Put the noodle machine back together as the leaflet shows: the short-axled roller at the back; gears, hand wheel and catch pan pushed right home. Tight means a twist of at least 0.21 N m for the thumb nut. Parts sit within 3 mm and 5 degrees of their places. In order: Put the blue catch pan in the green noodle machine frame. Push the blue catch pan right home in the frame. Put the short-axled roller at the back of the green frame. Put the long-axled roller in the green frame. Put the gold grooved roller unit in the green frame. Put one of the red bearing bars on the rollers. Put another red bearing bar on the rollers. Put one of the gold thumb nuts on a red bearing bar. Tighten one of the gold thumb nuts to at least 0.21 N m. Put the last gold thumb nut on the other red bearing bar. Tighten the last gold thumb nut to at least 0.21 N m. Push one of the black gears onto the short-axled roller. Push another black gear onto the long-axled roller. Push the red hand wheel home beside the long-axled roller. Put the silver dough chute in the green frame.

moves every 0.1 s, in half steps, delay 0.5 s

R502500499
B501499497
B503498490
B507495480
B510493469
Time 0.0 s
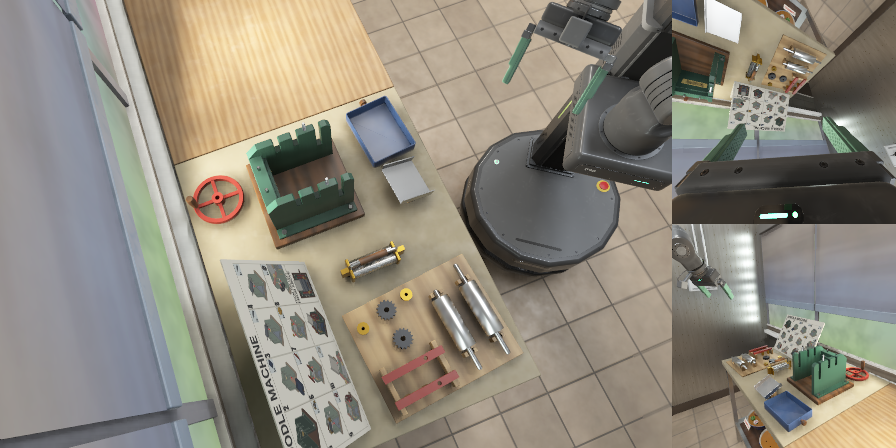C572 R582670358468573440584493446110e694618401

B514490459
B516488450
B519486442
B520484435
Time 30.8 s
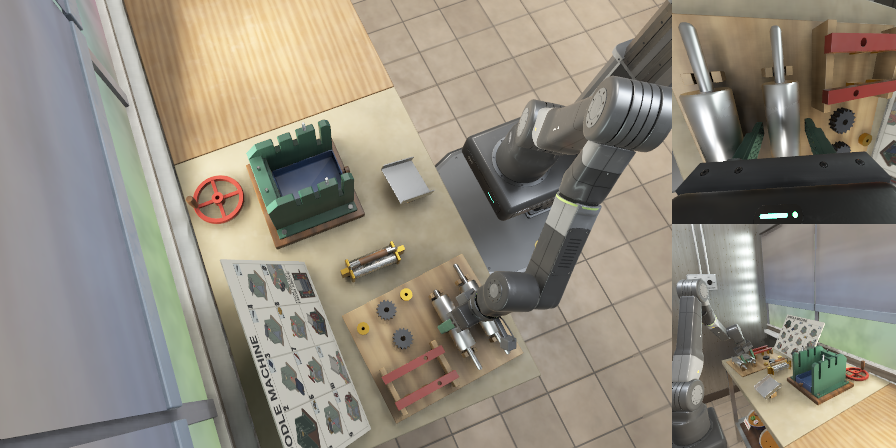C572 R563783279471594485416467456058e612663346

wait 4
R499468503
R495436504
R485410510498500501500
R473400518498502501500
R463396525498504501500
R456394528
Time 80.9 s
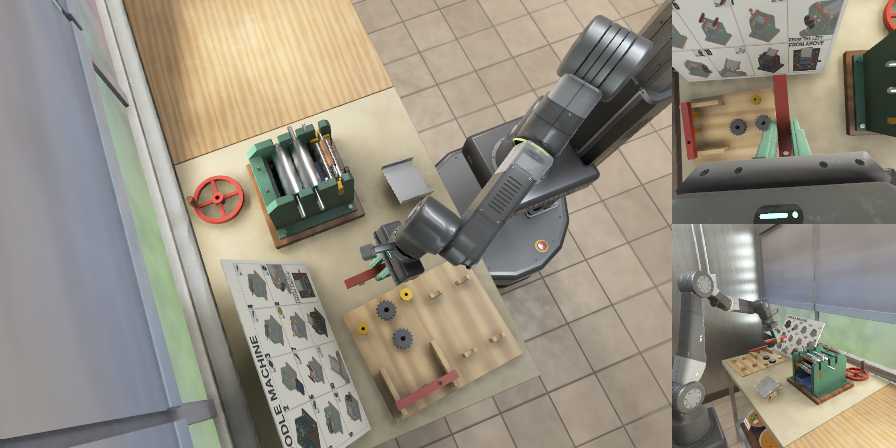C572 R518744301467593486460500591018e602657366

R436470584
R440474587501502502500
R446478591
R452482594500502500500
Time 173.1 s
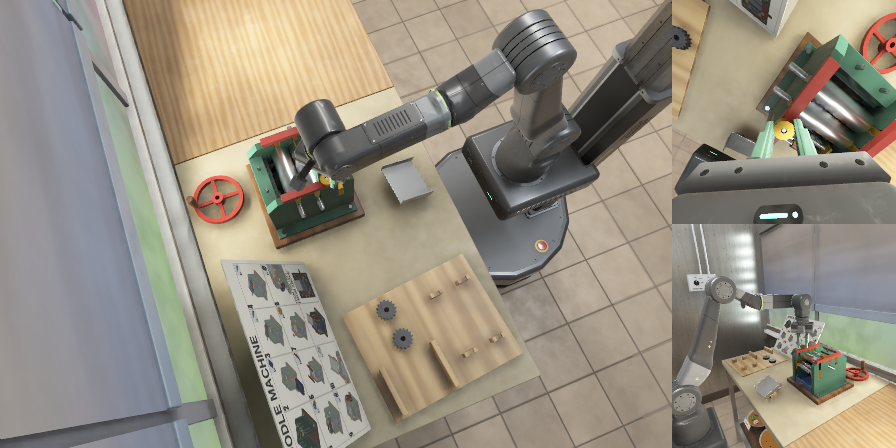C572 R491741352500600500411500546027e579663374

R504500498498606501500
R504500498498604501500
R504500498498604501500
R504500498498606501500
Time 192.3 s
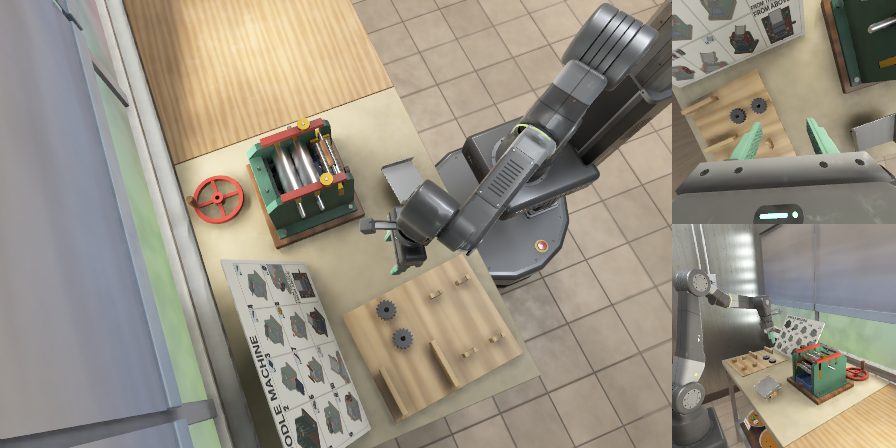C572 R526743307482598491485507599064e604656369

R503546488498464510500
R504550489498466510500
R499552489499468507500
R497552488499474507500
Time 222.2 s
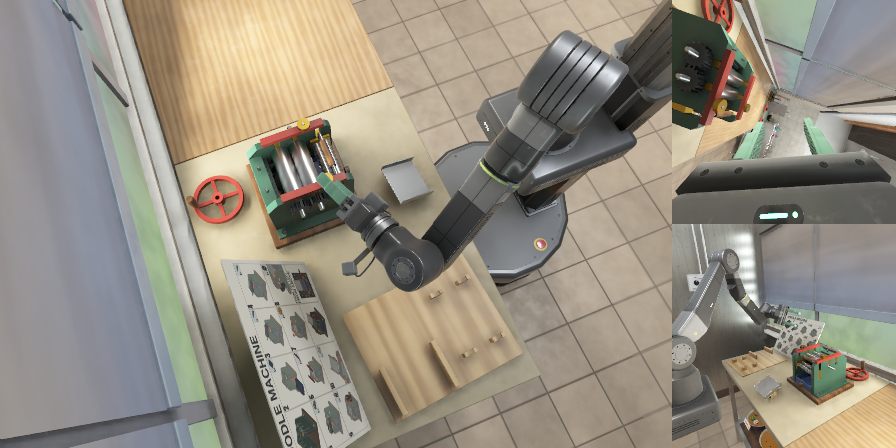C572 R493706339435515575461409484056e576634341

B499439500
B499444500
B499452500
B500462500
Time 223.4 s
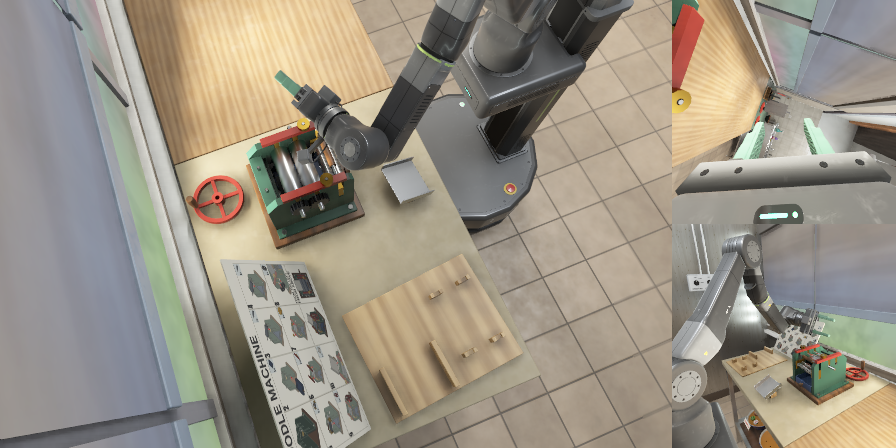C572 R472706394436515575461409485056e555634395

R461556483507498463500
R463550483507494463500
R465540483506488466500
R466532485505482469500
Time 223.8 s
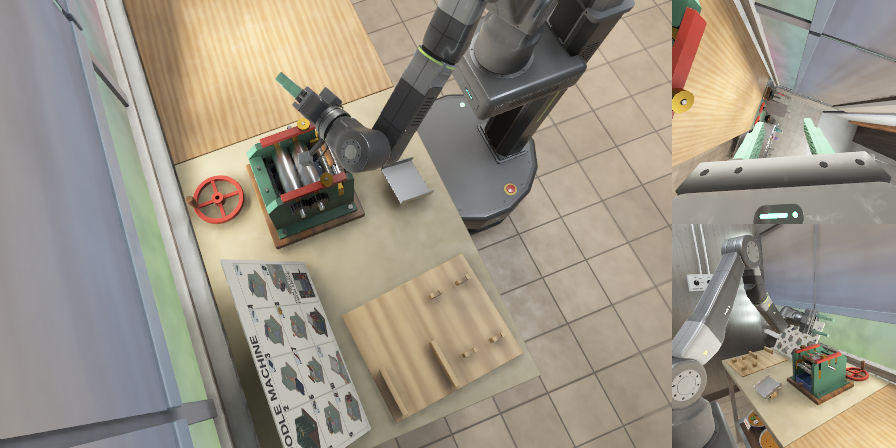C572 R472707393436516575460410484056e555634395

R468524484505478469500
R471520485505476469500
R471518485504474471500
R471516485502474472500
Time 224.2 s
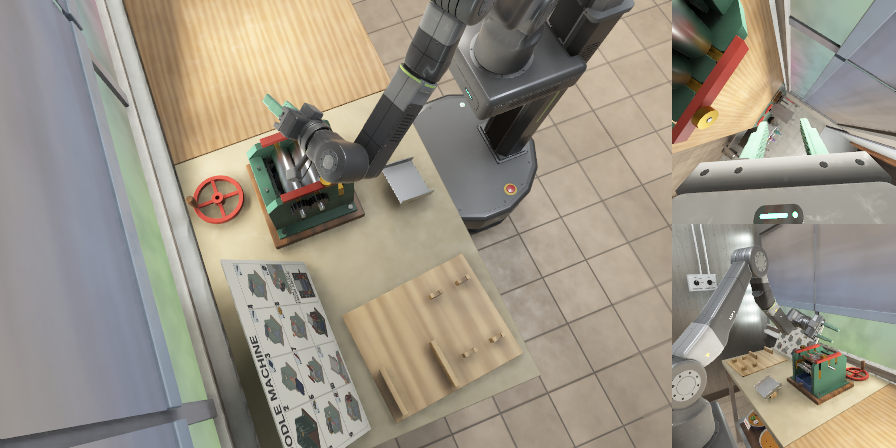C572 R463718388440528575438425478046e549641391

R471516485502474472500
R472514484502474472500
R473512486502474472500
R475510485503474474500
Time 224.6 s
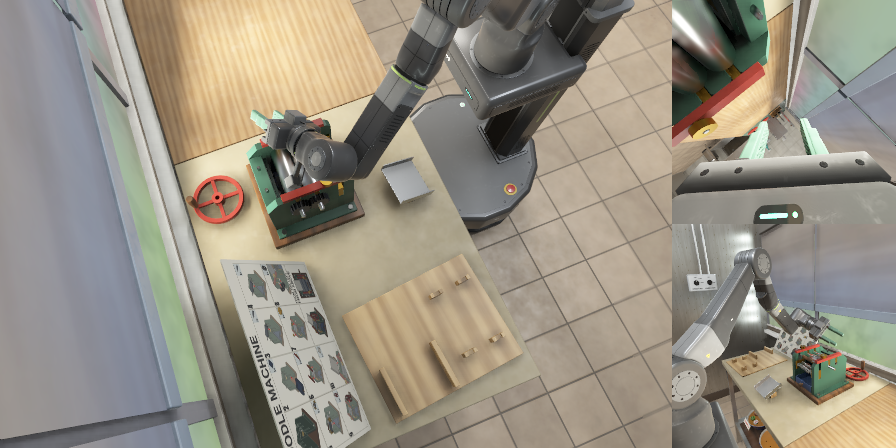C572 R456724385436539566427442464046e546642391

R478510486502474477500
R480508487502476477500
R482506491502480481500
R485506492501484484500
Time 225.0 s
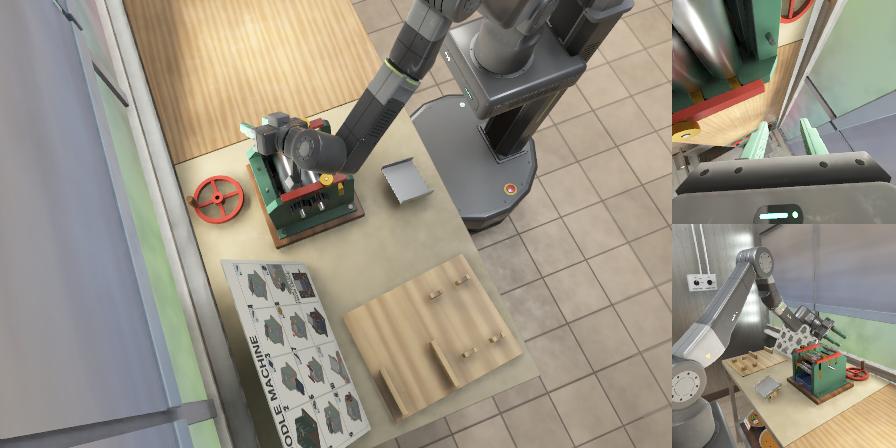C572 R450728381434552555425459449046e545642394

R487506491500482482500
R484506490501480479500
R481508489502476477500
R478510486502474477500
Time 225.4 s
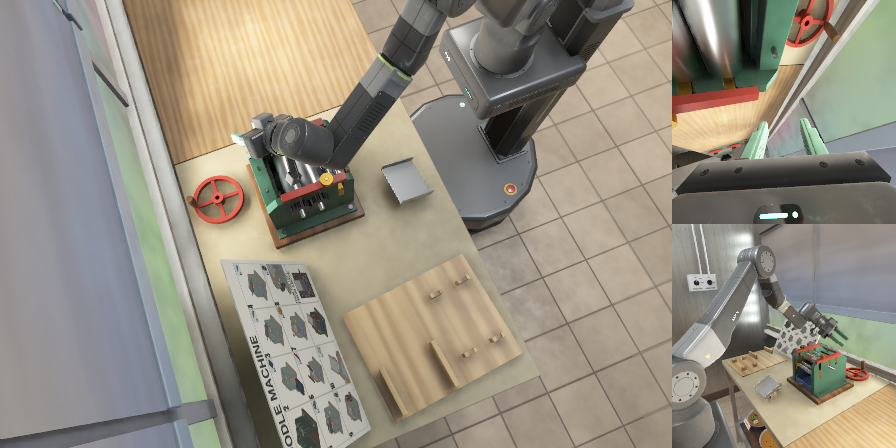C572 R445730378435561545429472436046e543641396

R478512486501472475500
R478514486501470475500
R478514486502470477500
R480514487502470477500
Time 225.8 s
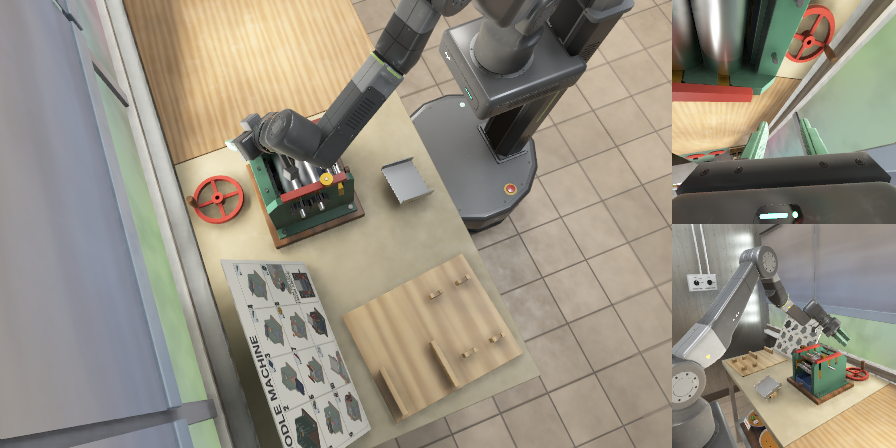C572 R442732376439570537435482426046e542642397

R480516487504470476500
R480518487502470477500
R480522487500468478500
R479524488501468479500
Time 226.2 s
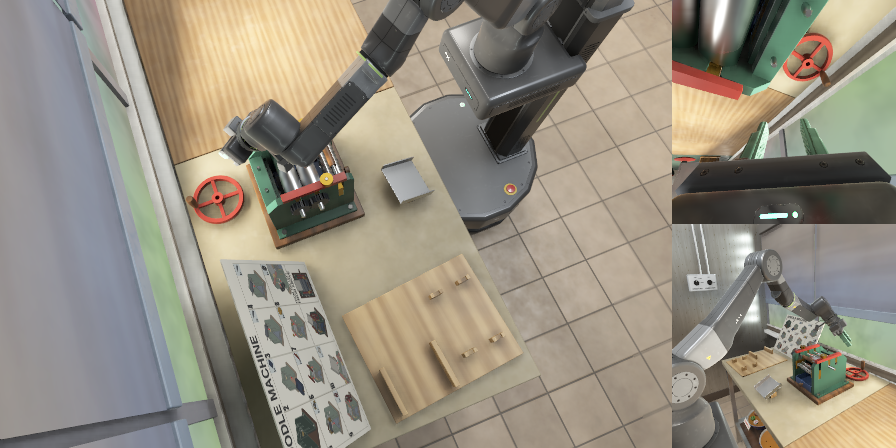C572 R436735372447581525452496412046e538645398

R479530488502466481500
R480536487499466485500
R481546489497464488500
R483554488495464494500
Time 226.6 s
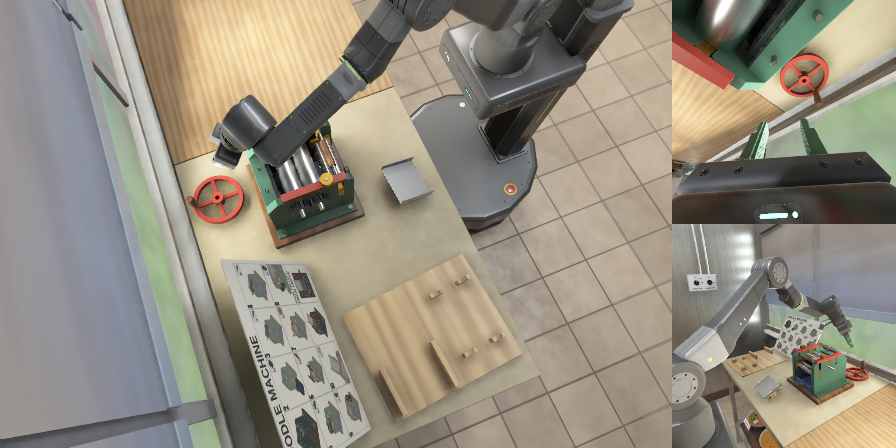C572 R431739369457589516473504404046e533650397

R483566488493464499500
R484572490492464502500
R483574493492470502500
R485568492493476503500
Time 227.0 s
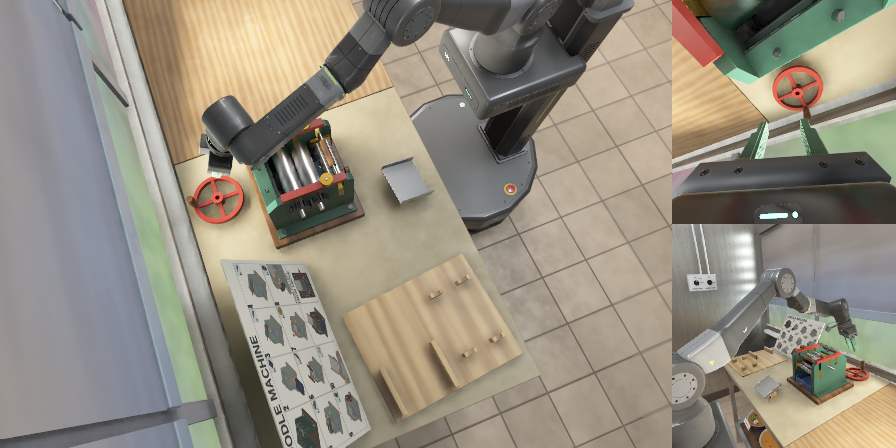C572 R427747366466594507498507400046e527659397

R488550493496486502500
R492528497
R497512499
R501502502
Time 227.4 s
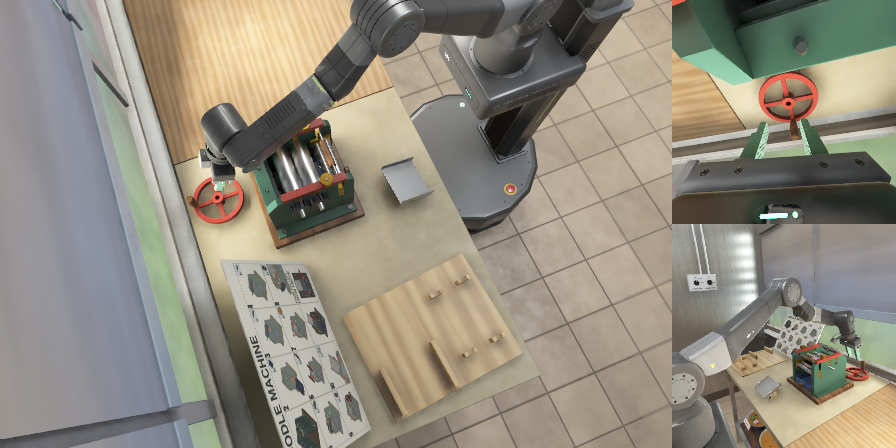C572 R423762363468595494525502403046e521667397

hold
R501498502
hold
hold
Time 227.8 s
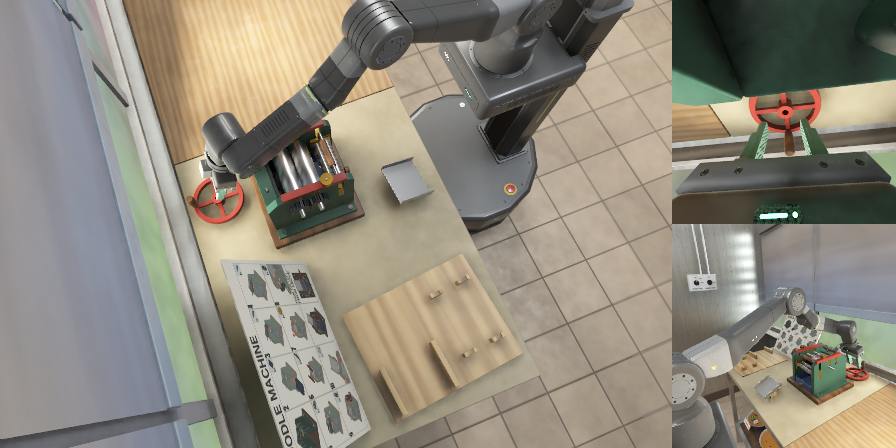C572 R420772362468594489533500406046e517675397

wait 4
R503498501
hold
hold
hold
R498522496498496501500
R495544494498494501500
R493550495500494500500
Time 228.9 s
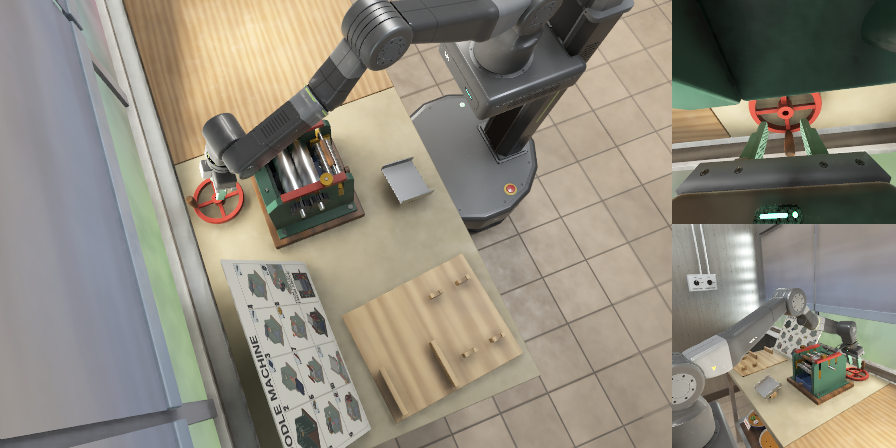C572 R420772362468594489533500406046e517676397

R491536495
R492526497
R495518498
R498510501
hold
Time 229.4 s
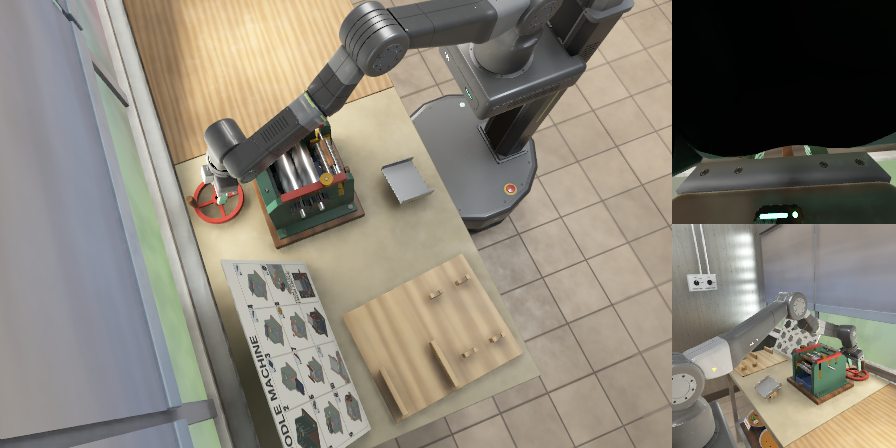C572 R419778360468594487535500407046e516679396

hold
R503496501500500500460
R503498501500500500460
R501498502500500500460
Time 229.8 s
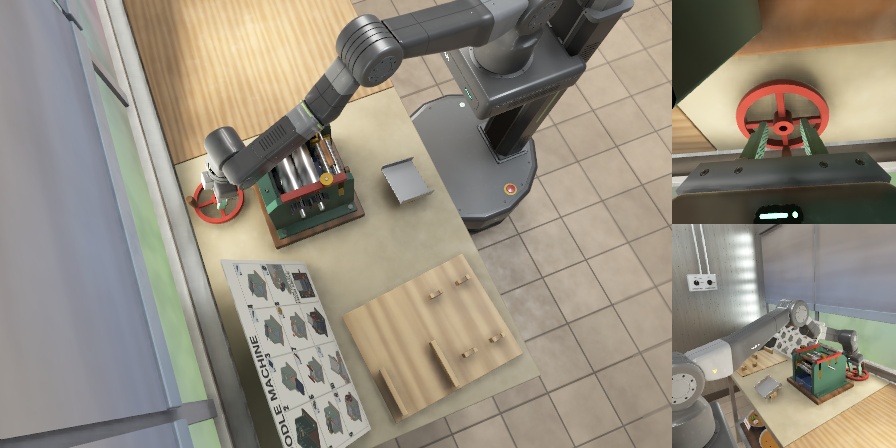C572 R418783360468594487536500407046e514686396

R501498502
R501498502500500500467
hold
hold
hold
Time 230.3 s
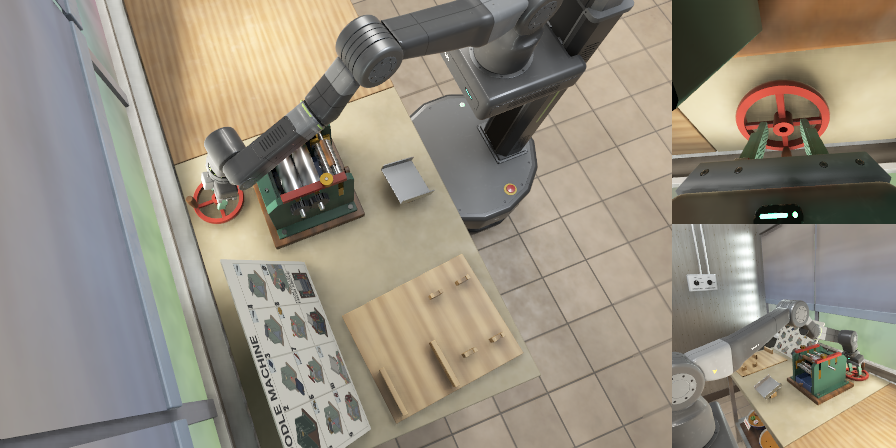C572 R418784360468594487536500407046e514687396

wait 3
R503466501
R503434501499502498500
R505406502496506495500
R514400506492510488500
R520392508491514482500
R521386507489518477500
R524384508488522475500
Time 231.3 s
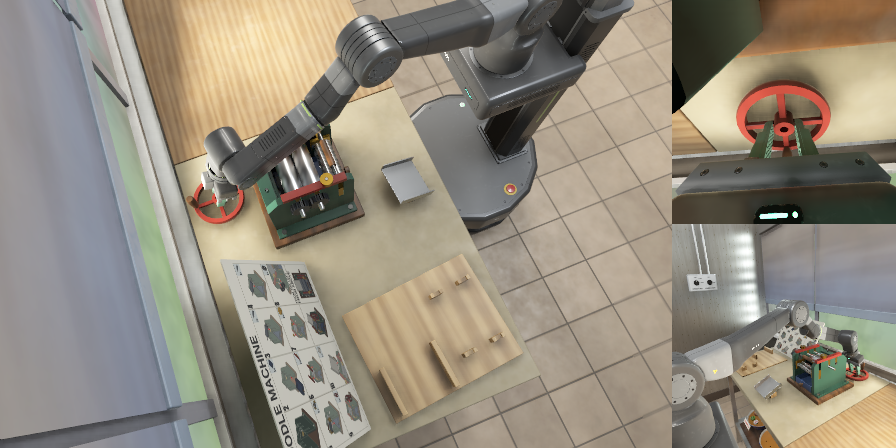C572 R418783360469594488536500407030e514686396

R523386511487522473500
R525396515487522473500
R527412518486522471500
R528430522486522471500
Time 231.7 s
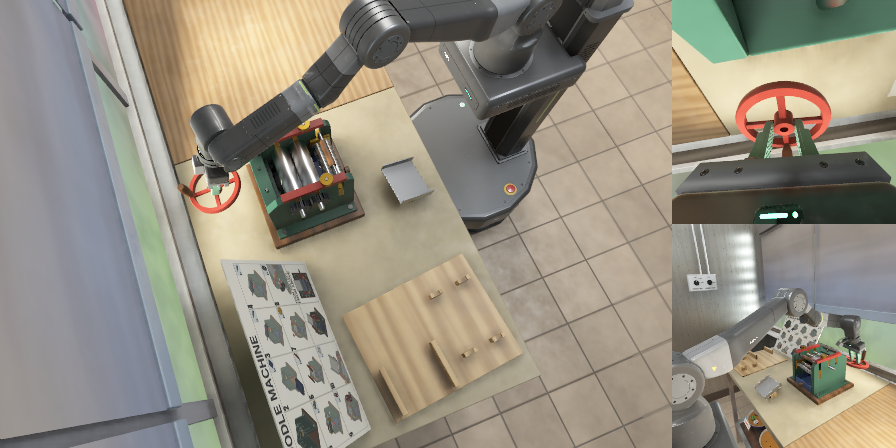C572 R420766361474596486531494405030e517674399

R528442526486522471500
R529456528486522471500
R528466531486522471500
R528478531486522471500
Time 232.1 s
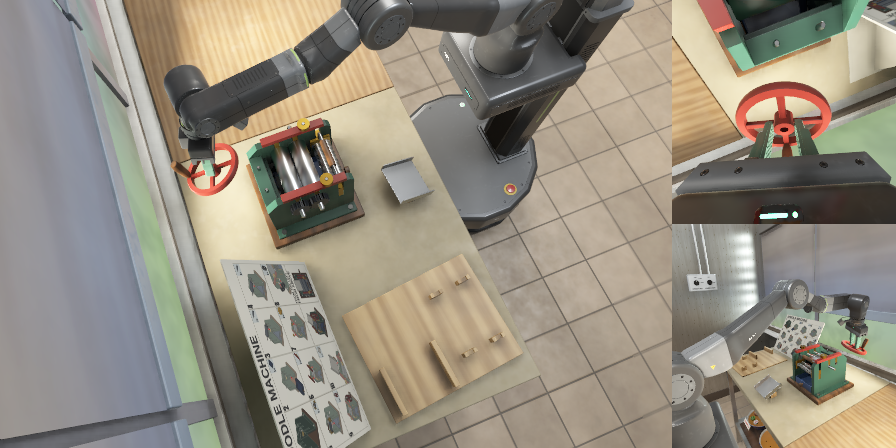C572 R425740363493598480511480403030e517668404

R527484533486522471500
R527490533487522473500
R526494530488520475500
R521496525490516480500
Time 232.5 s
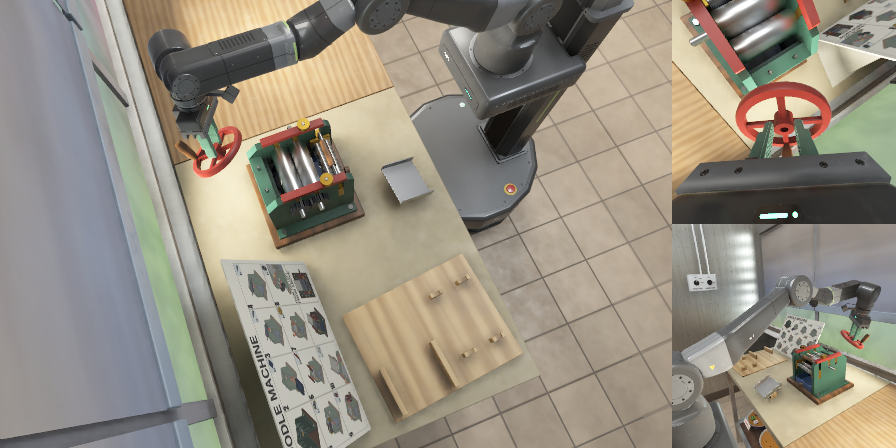C572 R431729368510595470489471405030e515665410

R517498521492512484500
R518502524491514482500
R524506531489518477500
R526508536487520473500
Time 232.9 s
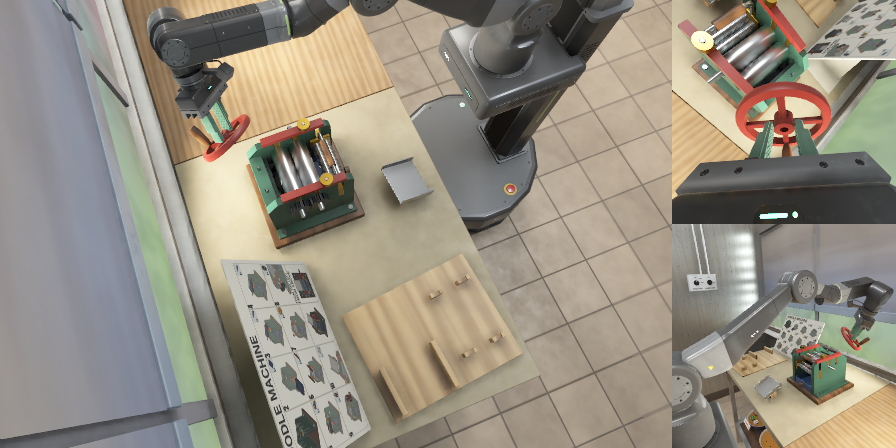C572 R435726374522589460470467411030e514662417

R527510538486522471500
R527514538486522471500
R530516539486522471500
R530520539488522470500
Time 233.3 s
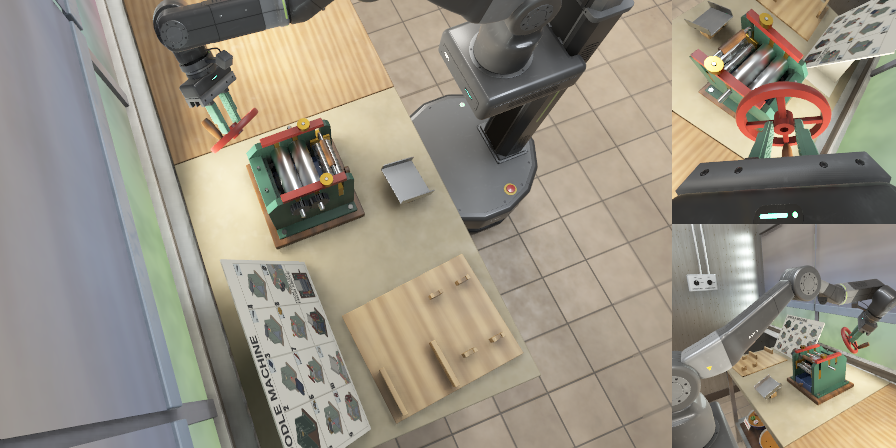C572 R440727379530581450453467418030e514659423

R531524541488522470500
R533532540486522471500
R535542541486522471500
R541556544486520471500
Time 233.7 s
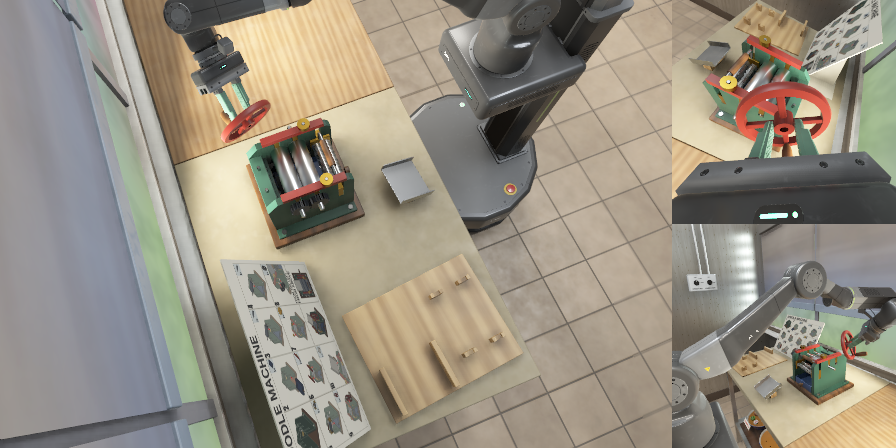C572 R445730387537568437434472431030e513658431

R543564544487520473500
R543562530488518475500
R541552516490516478500
R529530495
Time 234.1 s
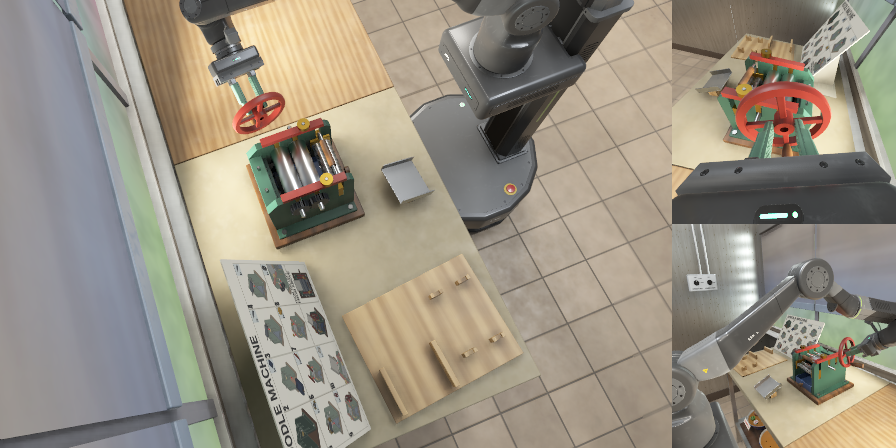C572 R452736395538553425418482446030e511657440

R517508485498502496500
R508496485
hold
hold
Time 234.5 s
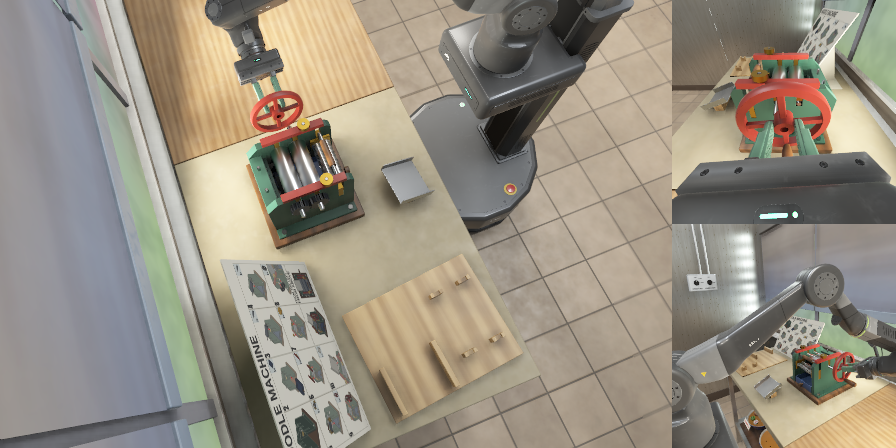C572 R460750404535538415408495460030e508662448

hold
hold
R504496498
hold
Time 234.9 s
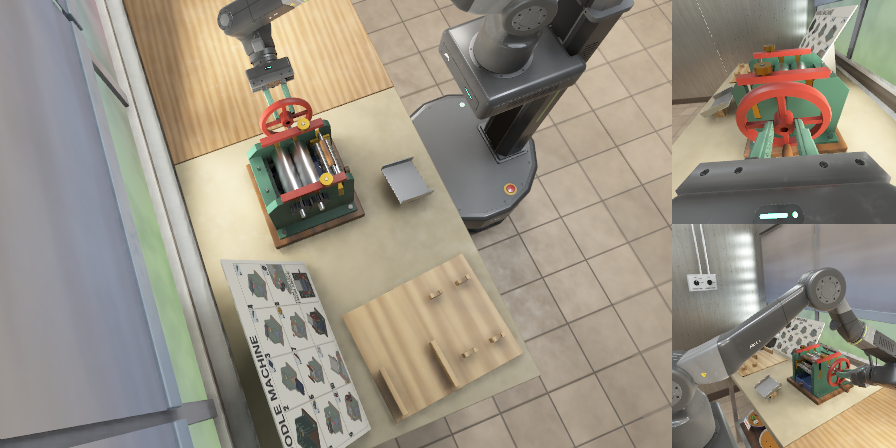C572 R464754402534534412407500464030e507663448

R504496498
hold
hold
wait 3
R503494496503500501500
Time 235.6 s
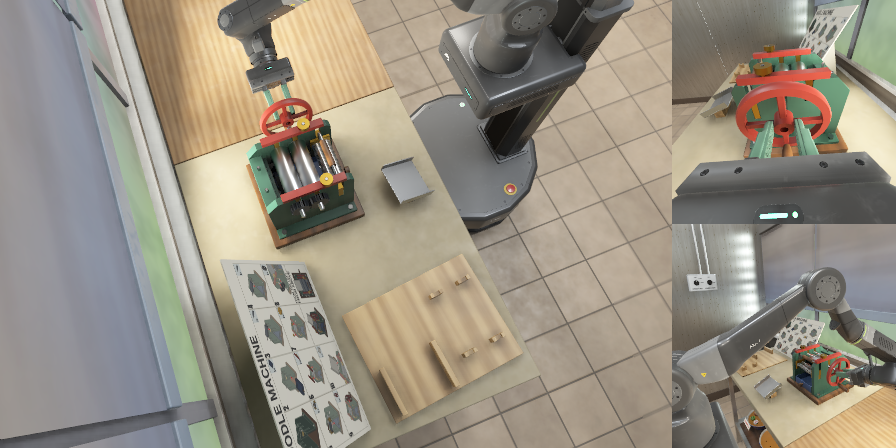C572 R464754402534534412407500464030e507663448

R502494495508502503500
R504494494509502505500
R505494493508500503500
R505494491505500502500
R506496490
R506496490
R505494491
R506494490
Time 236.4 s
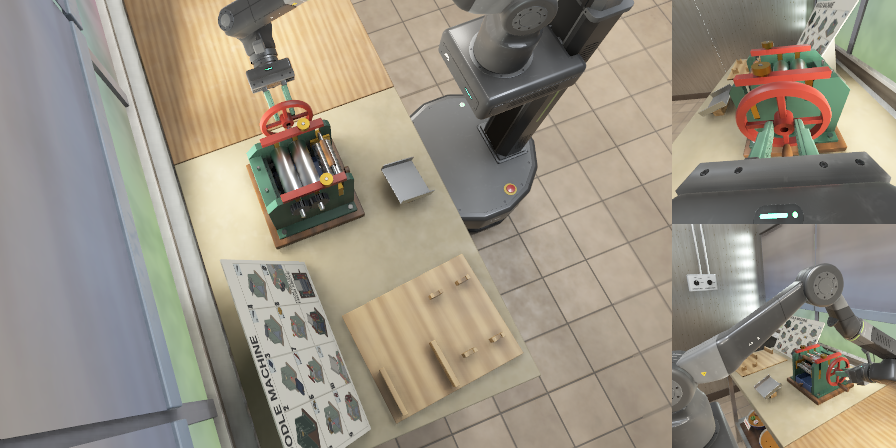C572 R465754401533539414407499464030e509661446

R506496488
R506496488
R506496490
R505494493
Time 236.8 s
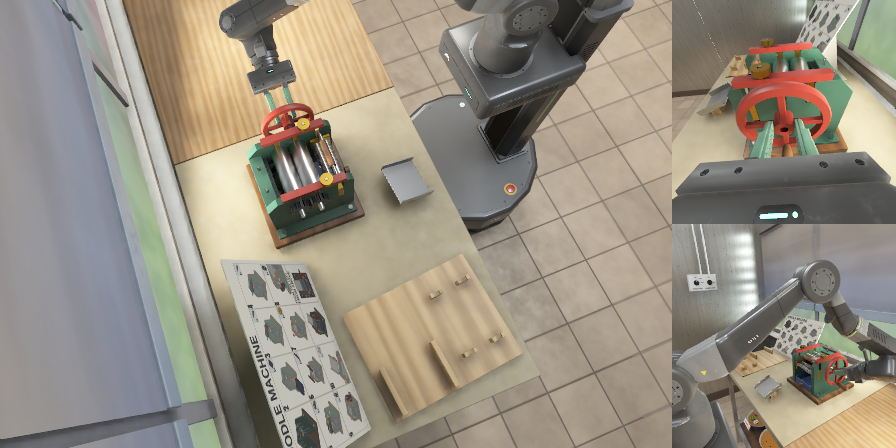C572 R465754399532542415407500464030e510659445

R505496491
R506496490
R506496490
R506496490
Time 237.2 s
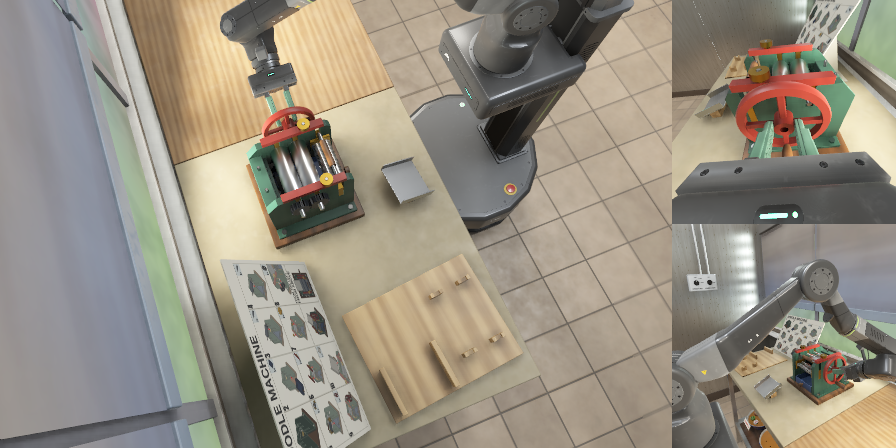C572 R466754397532542415407500464030e510658443

R506496490
R506496488
R506496488
R506496490
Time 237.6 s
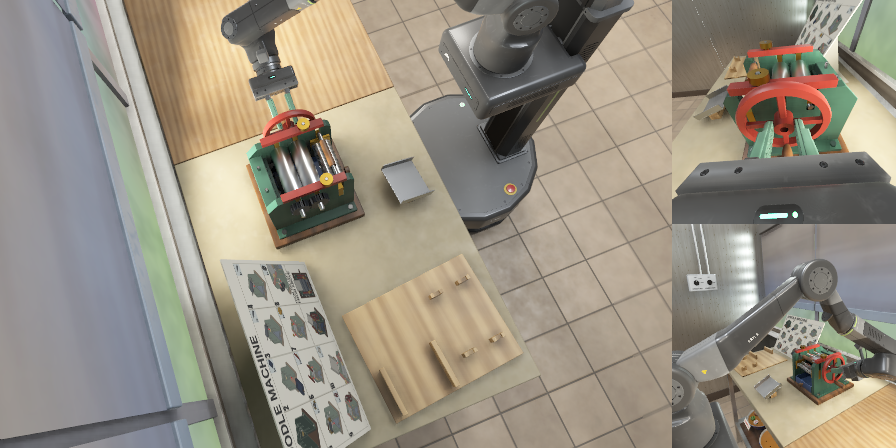C572 R467754395532542415407500464030e511658442

R505496493
R505496493
hold
R505496493
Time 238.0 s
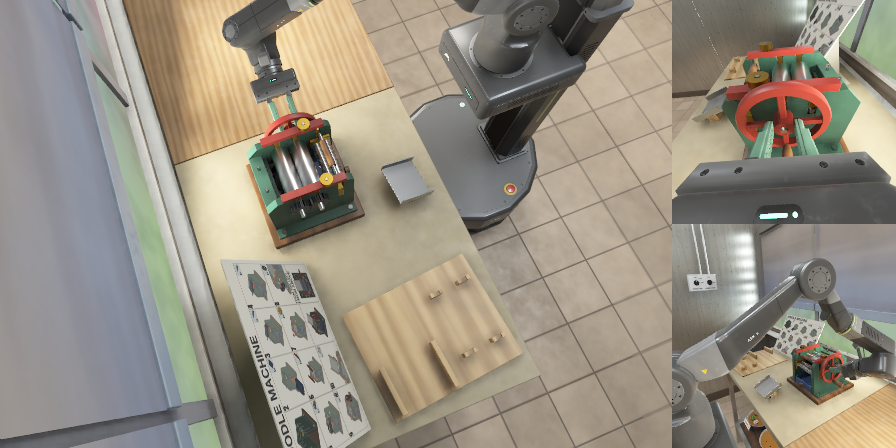C572 R468754393532542415407500464030e511657441

hold
hold
R502496499
hold
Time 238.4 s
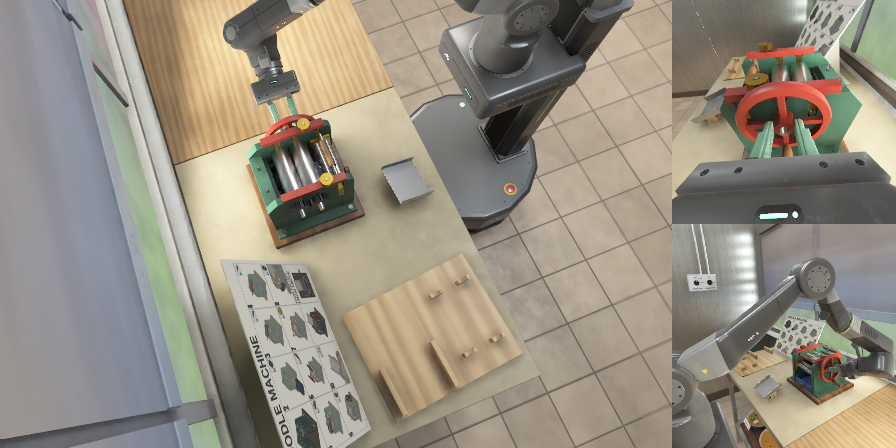C572 R468754392532542415407500464030e511657440

hold
hold
R502496499
hold
hold
hold
R502498499500500500512
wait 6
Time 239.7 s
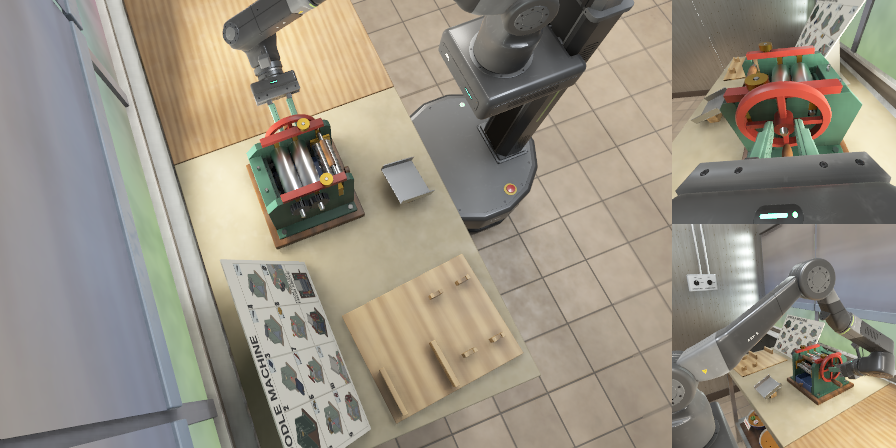C572 R468754392532542415407500464030e511657440

hold
hold
hold
hold
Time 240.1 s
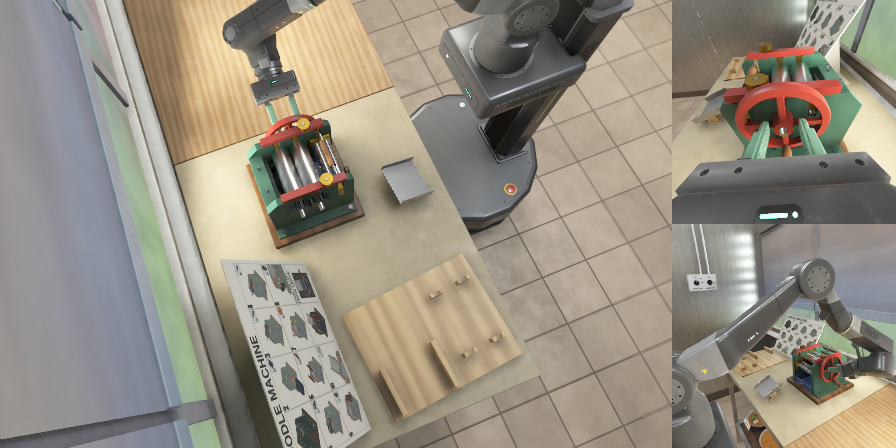C572 R468754392532542415407500464042e511657440

R494484525
R486468549501500502480
R489452561504498503500
R504444554509492505500
R531436523519486507500
R559432494525480510500
R571430477528476513500
R571432477529476515500
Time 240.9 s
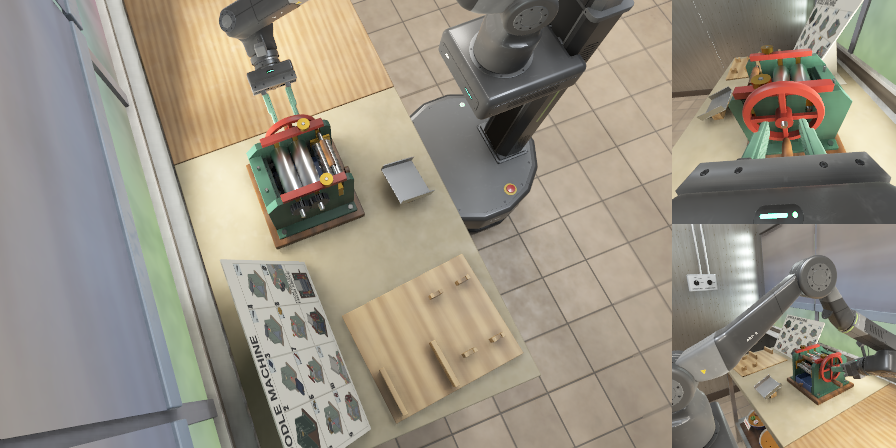C572 R466750399532542415407499464042e512656443

R567440479528474516500
R564450480526474516500
R558462481522472518500
R555470480518472518500
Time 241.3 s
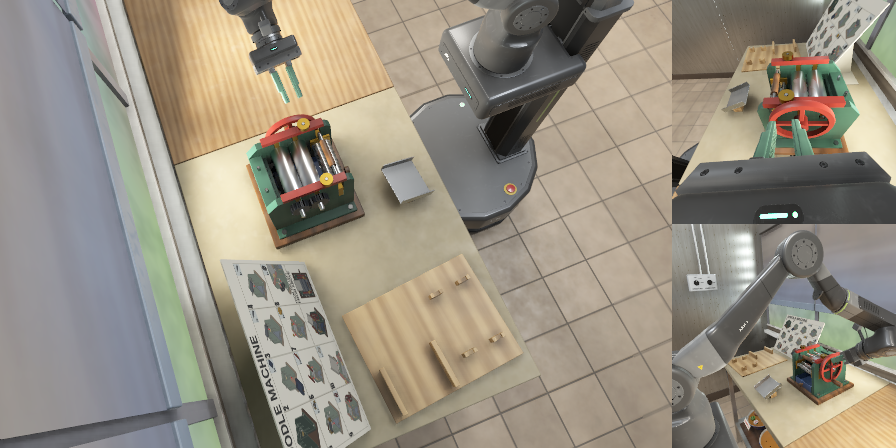C572 R472738403537553424410500456022e521644443

R551478482516472519500
R548484484517470521500
R543490484515470522500
R540494483512470521500
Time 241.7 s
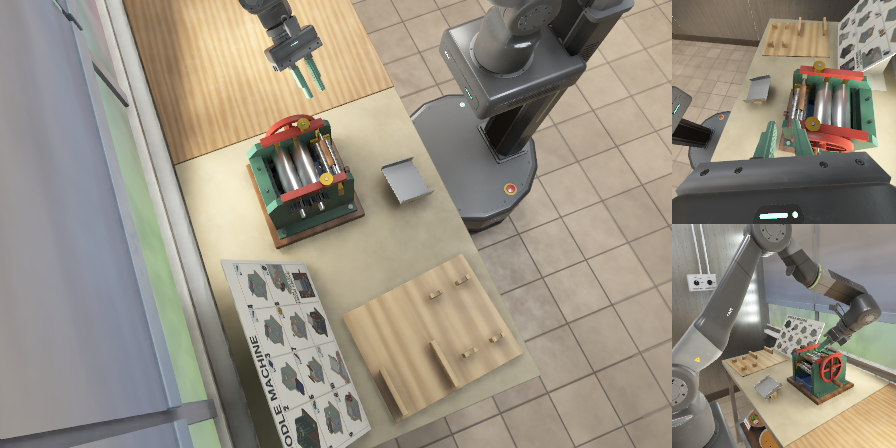C572 R487724398542574447421500438022e538628436

R535496485510474520500
R528498489508478516500
R522502491507482514500
R520504490506482513500
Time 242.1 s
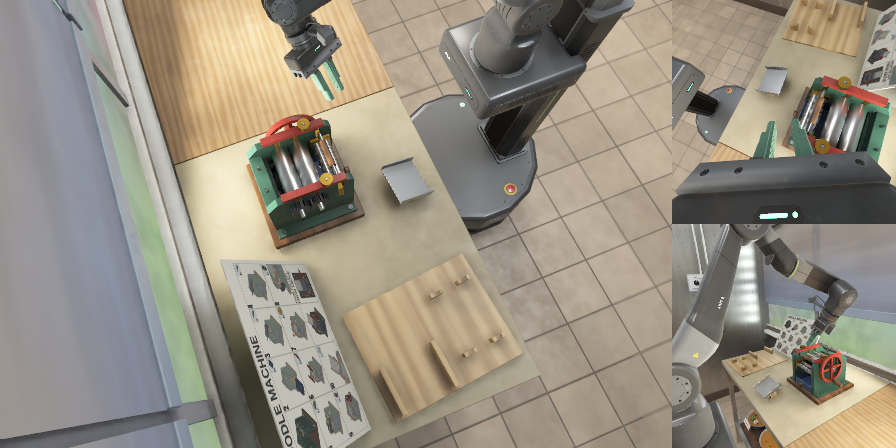C572 R498720394539585465437498422022e551620431

R525506488507478514500
R532508484507472519500
R537510480507470523500
R538516477507470523500
